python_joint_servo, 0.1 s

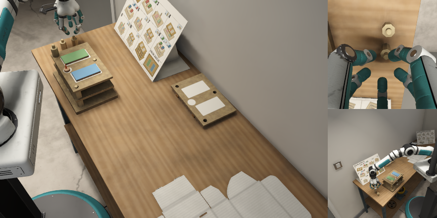R joints -77 66 53 0 61 18, 214 695 106, 0 -1 -100, 51 86 -1, 42, tips 0 -29 146, 27 -9 146, 17 23 147, -17 23 146, -27 -9 147. Torso joints 802. Base. Camera 404 -531 984, 13 62 -77, 99 -16 4
arm.servo_j([-1.352, 1.158, 0.927, 0.000, 1.065, 0.313])
arm.gripper.move(0.042)
arm.move_thumb(0.000, -0.029, 0.146)
arm.move_index(0.027, -0.009, 0.146)
arm.move_middle(0.017, 0.023, 0.147)
arm.move_ring(-0.017, 0.023, 0.146)
arm.move_little(-0.027, -0.009, 0.147)
torso.move(0.802)
base.move(0.000, 0.000, 0.000)

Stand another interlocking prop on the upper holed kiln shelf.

arm.servo_j([-1.352, 1.230, 0.836, 0.000, 1.076, 0.284])
arm.gripper.move(0.041)
arm.move_thumb(0.000, -0.029, 0.147)
arm.move_little(-0.026, -0.008, 0.147)
